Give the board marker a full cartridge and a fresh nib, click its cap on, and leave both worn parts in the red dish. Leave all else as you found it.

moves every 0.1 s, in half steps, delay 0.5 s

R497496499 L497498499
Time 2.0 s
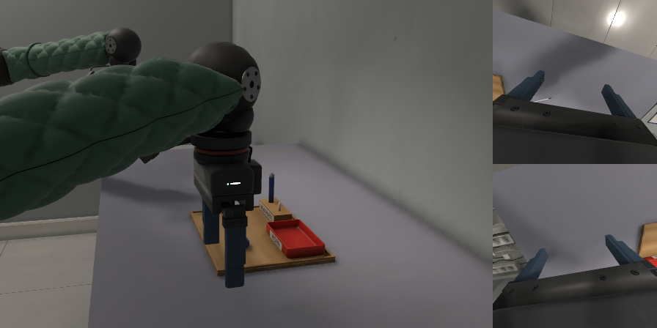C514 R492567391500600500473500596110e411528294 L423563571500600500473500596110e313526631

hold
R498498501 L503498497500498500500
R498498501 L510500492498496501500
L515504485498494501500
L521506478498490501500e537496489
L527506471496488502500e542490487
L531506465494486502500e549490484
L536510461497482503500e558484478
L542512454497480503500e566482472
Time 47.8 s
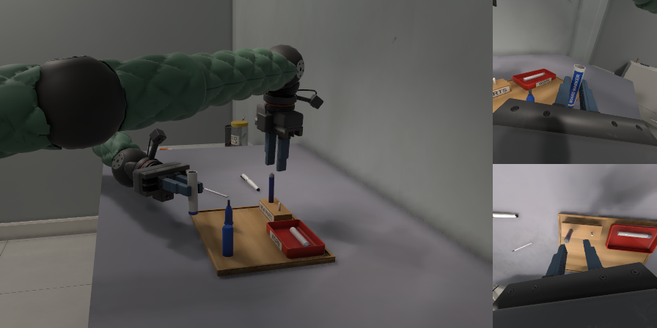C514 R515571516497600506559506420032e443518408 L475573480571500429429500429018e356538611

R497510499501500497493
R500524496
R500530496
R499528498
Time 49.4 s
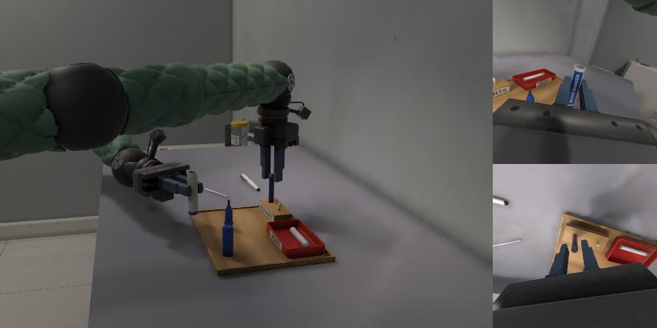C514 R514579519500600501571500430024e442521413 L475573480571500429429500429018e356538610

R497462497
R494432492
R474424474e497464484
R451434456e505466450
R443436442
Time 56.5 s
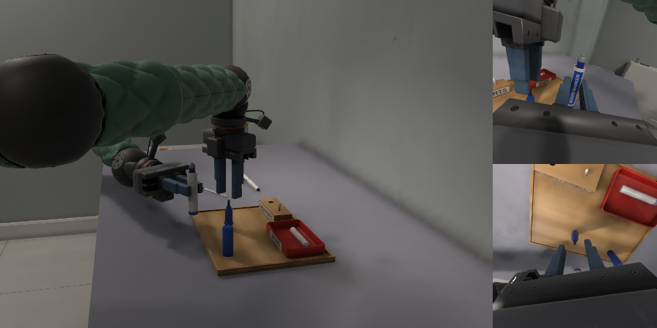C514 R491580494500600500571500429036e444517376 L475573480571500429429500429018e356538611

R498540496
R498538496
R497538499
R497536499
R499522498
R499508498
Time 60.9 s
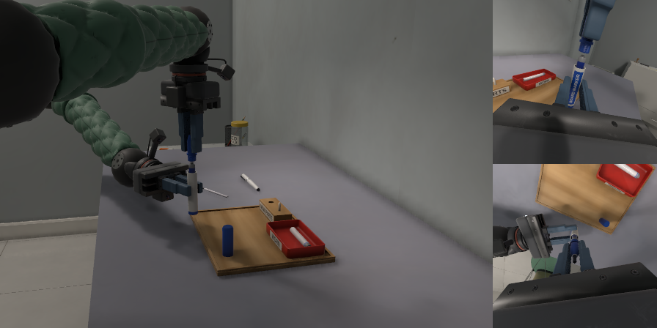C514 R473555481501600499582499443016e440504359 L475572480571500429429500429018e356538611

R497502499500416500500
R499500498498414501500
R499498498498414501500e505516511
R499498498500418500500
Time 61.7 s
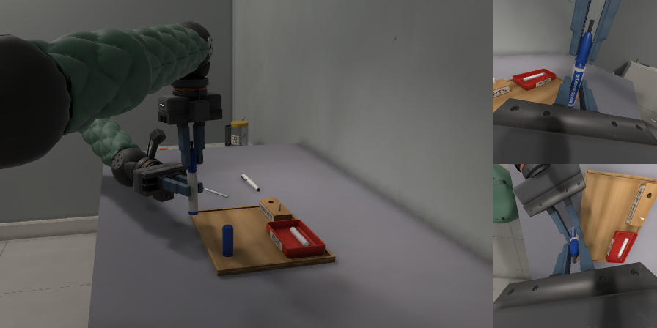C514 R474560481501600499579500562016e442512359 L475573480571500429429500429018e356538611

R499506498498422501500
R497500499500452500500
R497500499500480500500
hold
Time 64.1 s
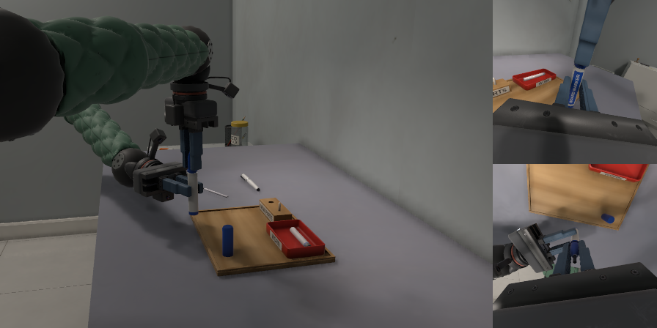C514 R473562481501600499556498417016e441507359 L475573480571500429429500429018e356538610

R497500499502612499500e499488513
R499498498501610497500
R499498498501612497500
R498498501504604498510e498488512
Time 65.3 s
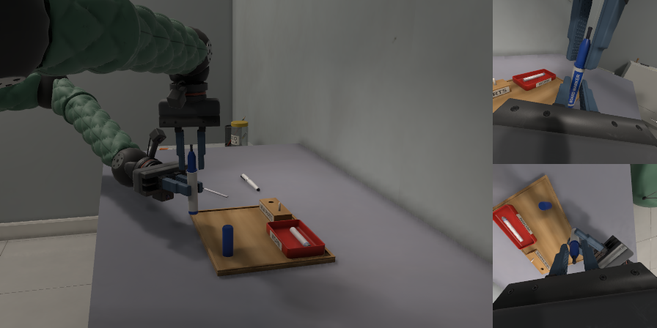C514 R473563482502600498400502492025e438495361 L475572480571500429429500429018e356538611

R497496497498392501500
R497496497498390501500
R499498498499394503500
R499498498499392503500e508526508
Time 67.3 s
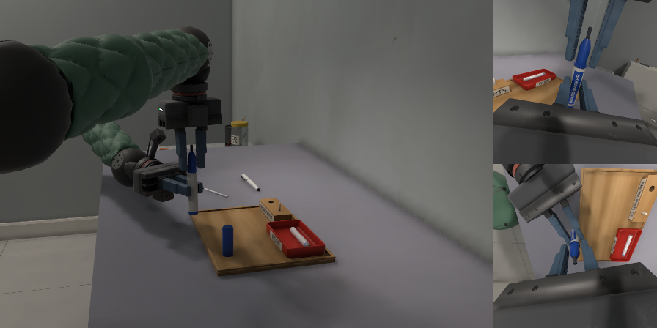C514 R473563481502600499575500566025e442513359 L475573480571500429429500429018e356538611

R497498499498392501500
R497498499498394501500
R499498498499392503500e504516509
R499496498498392501500
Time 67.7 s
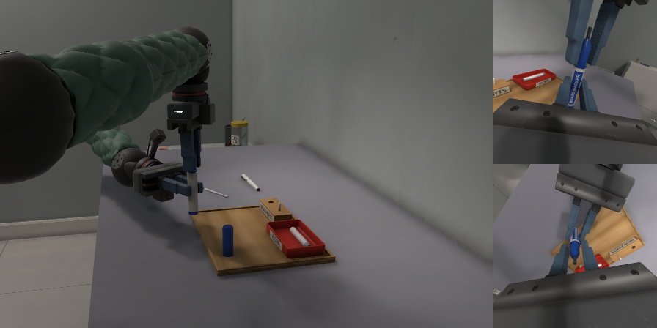C514 R473563481502600499514501599025e442515359 L475573480571500429429500429018e356538611

R497496499500406500500
R497498497500450500500
hold
hold
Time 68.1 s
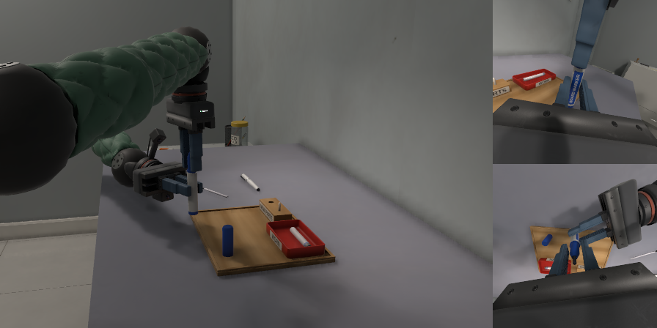C514 R473563481502600499438502579025e443518359 L475573480571500429429500429018e356538611

R497496499500500500500
hold
R499498498500500500475
R499498498
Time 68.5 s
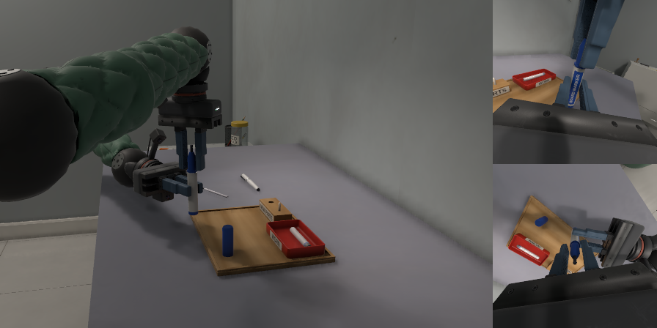C514 R473563481502600500407502536025e443519359 L475573480571500429429500429018e356538611

hold
hold
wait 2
R497496499500516500500
R497496499502558499500
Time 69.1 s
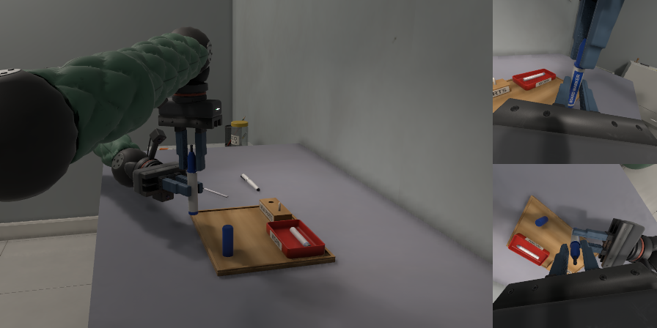C514 R473563481502600499407502536017e443519359 L475573480571500429429500429018e356538611

R497496499502594499500e501498508
R499496498502608499500
R499496498502610499500
R499498498502610499500e500498506
R499496498504606498500
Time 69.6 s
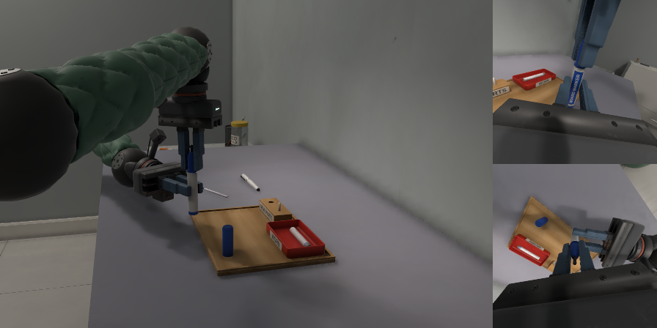C514 R473563481502600499409502541016e443519359 L475573480571500429429500429018e356538611

R499496498504606498500
R497496499502606499500e501498508
R499496498502610499500
R497496499501608497500
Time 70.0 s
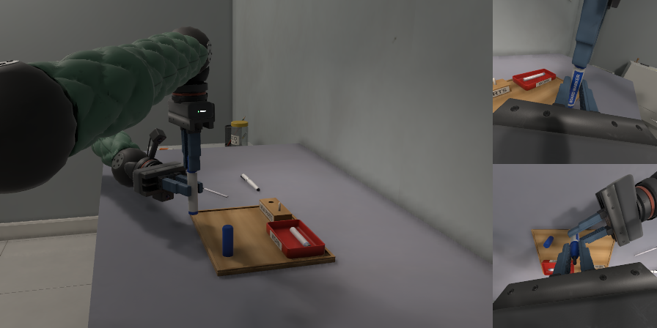C514 R473563481502600499471502596016e442517359 L475573480571500429429500429018e356538611

R499496498501608497500e499490509
R499496498504608498500
R499496498504608498500
R499496498501608497500
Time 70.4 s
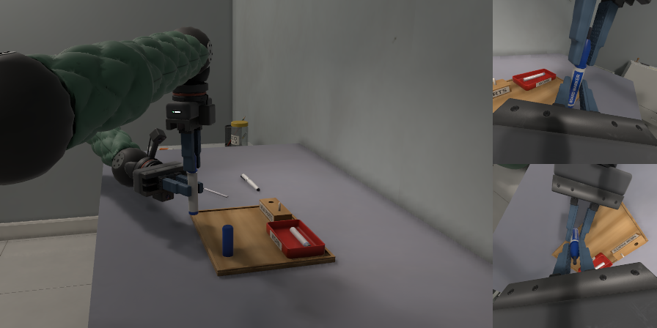C514 R473563481501600499541501591016e442515359 L475572480571500429429500429018e356538610

R497496499501608497500e500492511
R497496499503610497500
R499496498503608497500
R499496498502608499500e499490509
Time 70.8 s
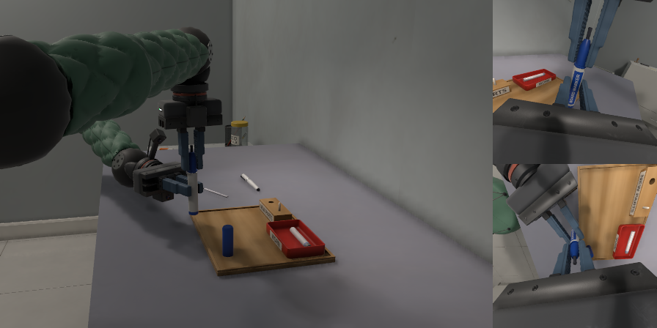C514 R473563481501600499597499524016e442512359 L475573480571500429429500429018e356538610

R499496498502610499500
R497496499501610497500
R497496499501610497500
R499496498502608499500
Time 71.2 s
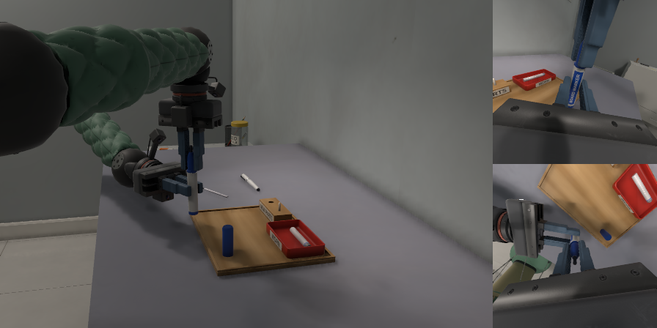C514 R473563481501600499589498455016e441509359 L475573480571500429429500429018e356538611

R499496498502608499500e499488509
R499496498501608497500
R497496499501608497500
R497496499504610498500
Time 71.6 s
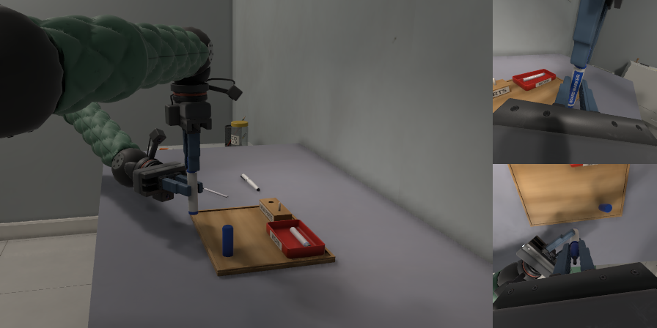C514 R473563481501600499528499404016e440506359 L475572480571500429429500429018e356538611

R499494498504608498500e496482512
R499496498502606499510
R497496499502574499509
R497496499499532498500
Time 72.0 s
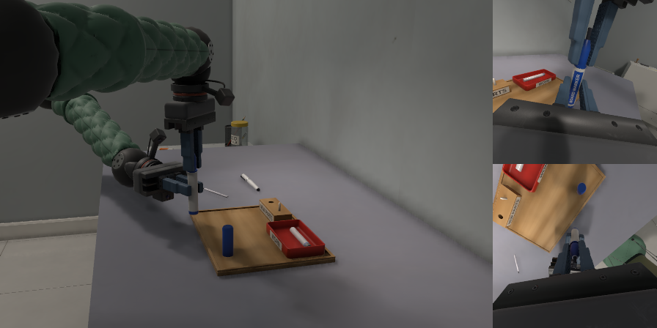C514 R473563481501600499450500414016e439501360 L475572480571500429429500429018e356538611

hold
R499498498500498500500
R499498498500468500500
R499496498500424500500
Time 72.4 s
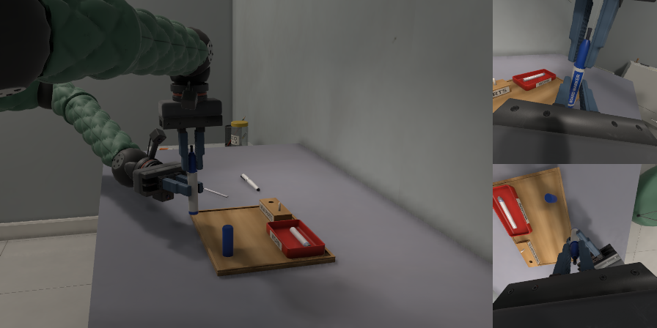C514 R473563481501600499401501485017e438496360 L475572480571500429429500429018e356538611

R497498499500398500500
R497498497498390501500
R498496496498392501500e510530509
R499498498498392501500
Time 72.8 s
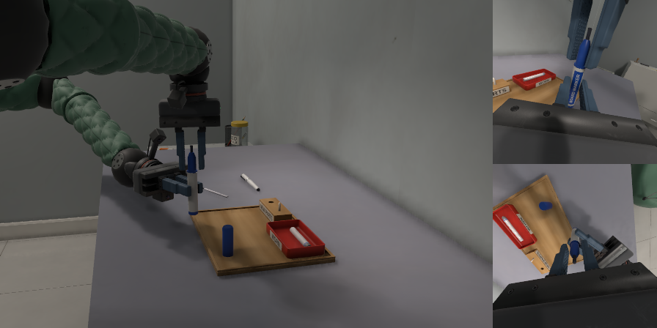C514 R473563481502600499400502491025e438496360 L475573480571500429429500429018e356538611

R499496498498392501500
R497498499498392501500e508526508
R499498498498392501500
R499498498498390501500
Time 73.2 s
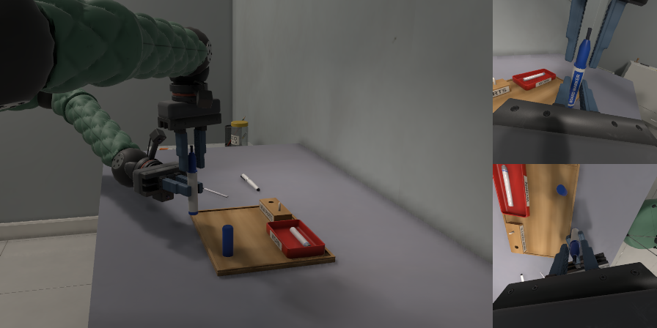C514 R473563481502600499428501431025e439501359 L475573480571500429429500429018e356538611

R498498496498392501500e506522510
R497496497498392501500
R497496499498392501500
R497498499499392503500
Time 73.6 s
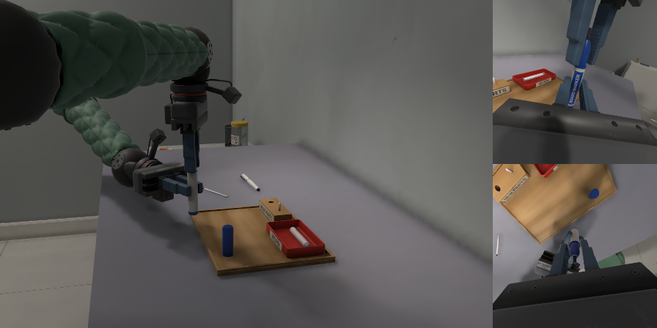C514 R473563481501600499500499400025e440505359 L475573480571500429429500429018e356538611

R499498498499392503500e506522508
R499498498498392501500
R499496498500392500500
R497498499500392500500
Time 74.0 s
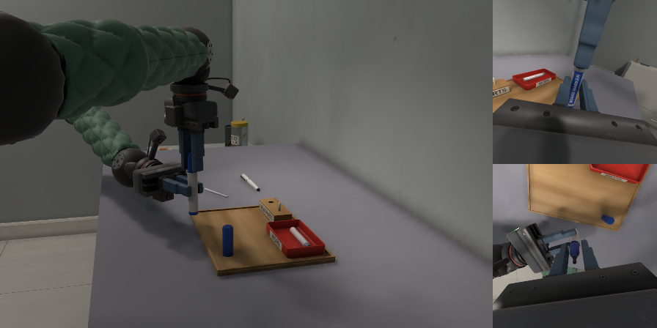C514 R473563481502600499573498432025e441508359 L475573480571500429429500429018e356538611

R499498498498392501500e505516511
R497498499498390501500
R497496499498392501500
R499498498498390501500
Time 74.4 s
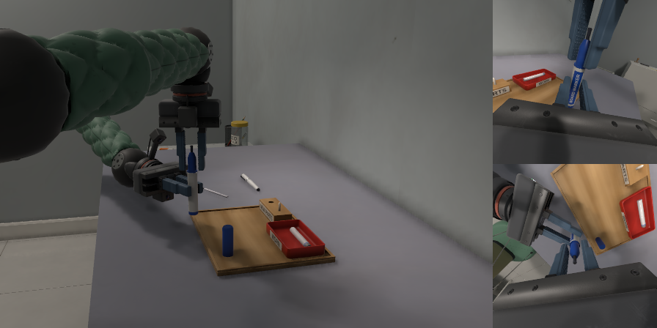C514 R473563481501600498600499507025e441511359 L475573480571500429429500429018e356538611

R499496498498392501500
R497498499498390501500e504514509
R497498499498392501500
R497496499498392501500
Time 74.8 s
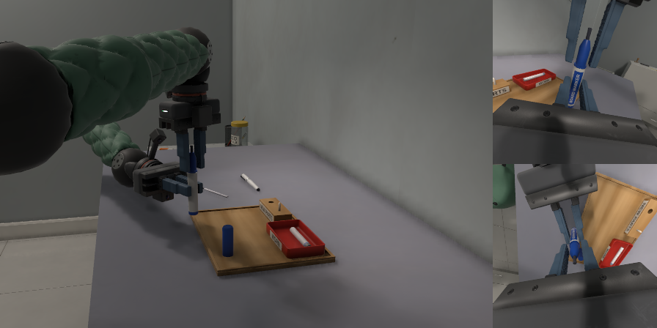C514 R473563481502600499564500577025e442514359 L475573480571500429429500429018e356538611

R499498498498392501500
R499498498498394501500
R499498498498402501500e503514507
R497496499500438500500
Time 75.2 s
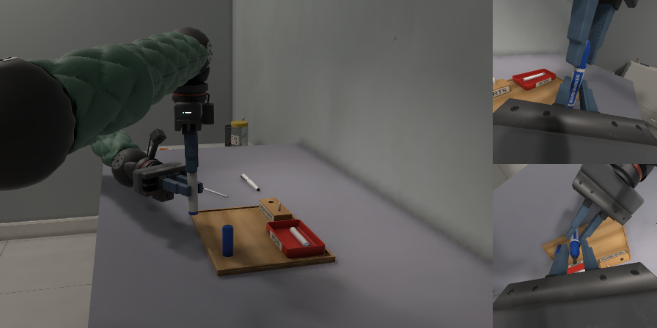C514 R473563481502600499487501599025e442517359 L475573480571500429429500429018e356538611

R497496497500478500500
hold
hold
R499498498500500500475
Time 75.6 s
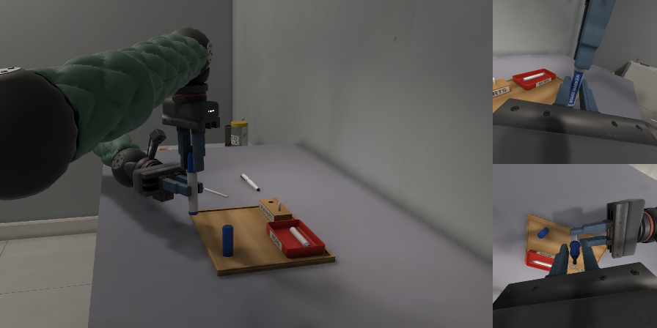C514 R473563481502600499420502560025e443519359 L475573480571500429429500429018e356538611

hold
hold
R497496499
hold
hold
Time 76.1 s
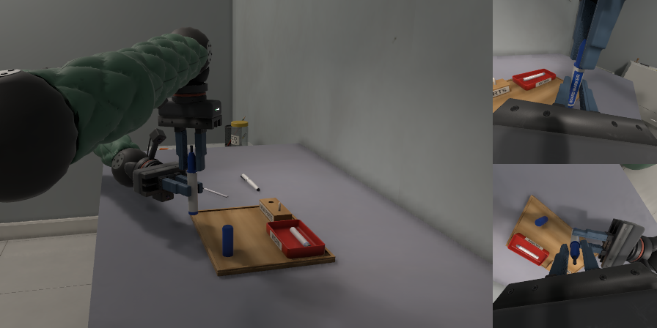C514 R473563481502600499407502536025e443519359 L475573480571500429429500429018e356538611

R497498499500512500500
R497498499502552499500
R499496498502590499500
R499496498502606499500e500496506
R499496498502612499500
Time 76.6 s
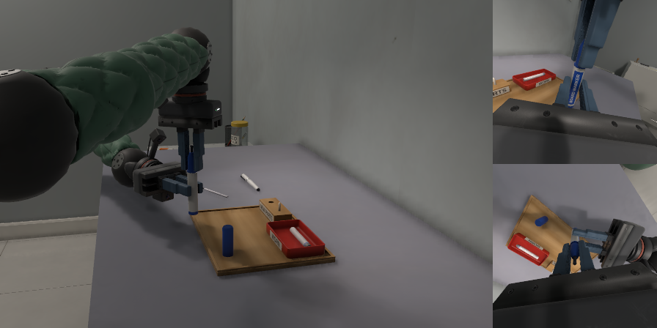C514 R473563481502600499407502536016e443519359 L475573480571500429429500429018e356538611

R497496499502608499500
R499498498503610497500e500496506
R499498498503612497500
R499496498502610499500
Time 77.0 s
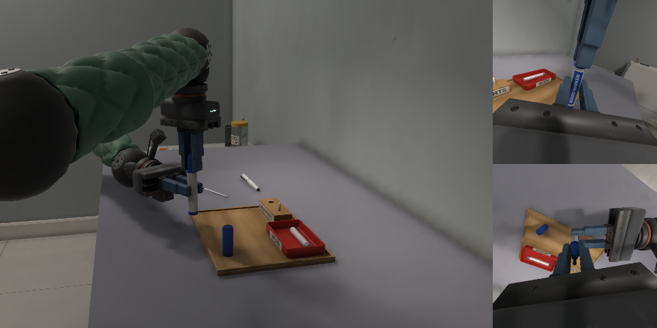C514 R473563481502600499425502566016e443519359 L475573480571500429429500429018e356538611

R499496498502610499500e501498508
R499496498503610497500
R499496498503612497500
R497496499502610499500e499490509
